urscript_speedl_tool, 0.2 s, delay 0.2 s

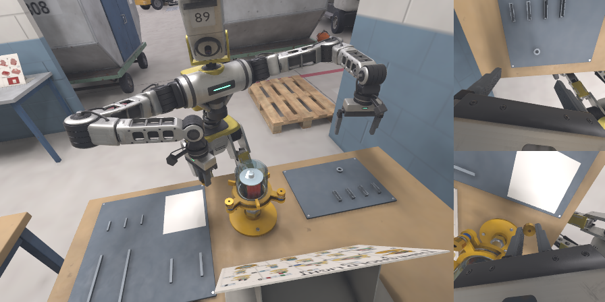R -129 538 523, -1 100 0, -67 0 74, 25. L 423 498 681, 0 100 0, -99 0 15, 110. Base. Camera 676, -6 63 78, 100 10 0

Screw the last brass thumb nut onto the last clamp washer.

speedl(in_tool([-0.120, -0.085, -0.070, -0.02, 0.02, -0.65]), a=5) # right
rq_move(254) # right
speedl(in_tool([0.000, 0.000, 0.000, 0.00, 0.00, 0.00]), a=5) # left
rq_move(0) # left
set_base([0.000, 0.000, 0.00])
